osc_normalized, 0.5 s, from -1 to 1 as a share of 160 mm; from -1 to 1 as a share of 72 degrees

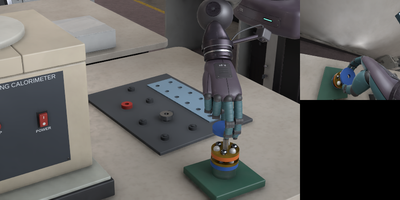R 493 373 138, 0 1 -100, 41 91 0, 51, tips 15 14 124, 24 79 125, 6 79 125, -10 43 56, -22 42 51. Base. Camera 1063 1104 631, -42 -80 -43, -88 47 -1

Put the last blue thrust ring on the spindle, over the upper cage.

[-0.004, 0.000, -0.049, 0.000, 0.000, 0.000, 0.25, 0.000, 0.000, 0.000, 0.000, 0.000, 0.000, 0.000, 0.000, 0.000, 0.000, 0.000, 0.000, 0.000, 0.000, 0.000, 0.000, 0.000, 0.000]
